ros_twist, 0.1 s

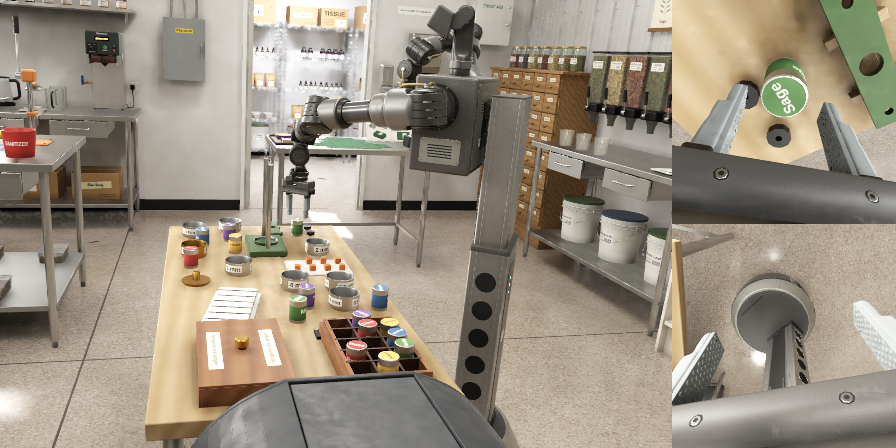R 319 -381 382, 0 0 -100, -48 -88 0, 110. L 574 -13 81, -1 0 -100, 99 -15 -1, 60. Base. Camera -357 1881 625, 37 -89 -26, -92 -40 6

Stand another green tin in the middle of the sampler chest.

right_twist: {linear: {x: 0.000, y: 0.000, z: 0.000}, angular: {x: 0.00, y: 0.00, z: 0.00}}
right_gripper: {position: 0.110}
left_twist: {linear: {x: 0.000, y: 0.000, z: 0.000}, angular: {x: 0.00, y: 0.00, z: 0.00}}
left_gripper: {position: 0.060}
cmd_vel: {linear: {x: 0.000, y: 0.000}, angular: {z: 0.00}}
